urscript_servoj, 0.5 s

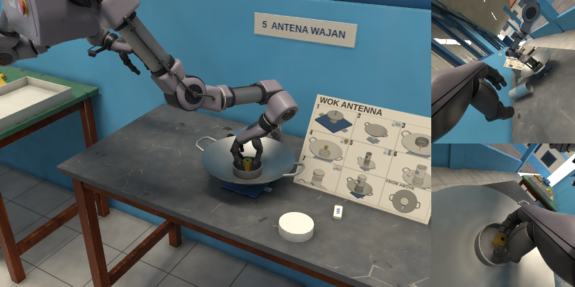R joints 25 13 57 39 -107 -131, 422 -319 869, 0 0 -100, -59 81 0, 35, tips 15 21 124, 23 72 126, 5 72 126, -13 72 122, -33 73 109. L joints -24 32 134 76 -51 -62, 356 172 1069, 39 -38 -84, -27 82 -50, 49, tips 15 -15 124, 23 -79 125, 5 -79 125, -14 -79 122, -35 -80 109. Torso joints 634. Base. Camera -457 -1244 1642, 55 68 -49, 77 -64 -2
servoj([0.4285, 0.2211, 0.9941, 0.6852, -1.8741, -2.2793]) # right
rq_move(161) # right
set_thumb([0.015, 0.021, 0.124]) # right
set_index([0.023, 0.072, 0.126]) # right
set_middle([0.005, 0.072, 0.126]) # right
set_ring([-0.013, 0.072, 0.122]) # right
set_little([-0.033, 0.073, 0.109]) # right
servoj([-0.4147, 0.5561, 2.3355, 1.3293, -0.8938, -1.0810]) # left
rq_move(124) # left
set_thumb([0.015, -0.015, 0.124]) # left
set_index([0.023, -0.079, 0.125]) # left
set_middle([0.005, -0.079, 0.125]) # left
set_ring([-0.014, -0.079, 0.122]) # left
set_little([-0.035, -0.080, 0.109]) # left
set_torso([0.634])
set_base([0.000, 0.000, 0.0000])

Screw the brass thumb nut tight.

servoj([0.4228, 0.2249, 1.0027, 0.6952, -1.8699, -2.2641]) # right
rq_move(198) # right
set_thumb([0.015, 0.028, 0.125]) # right
set_index([0.021, 0.063, 0.126]) # right
set_middle([0.005, 0.062, 0.126]) # right
set_ring([-0.012, 0.063, 0.122]) # right
set_little([-0.032, 0.065, 0.109]) # right
rq_move(122) # left
set_thumb([0.015, -0.014, 0.124]) # left
set_ring([-0.014, -0.080, 0.122]) # left
set_base([0.000, 0.000, -0.0001])
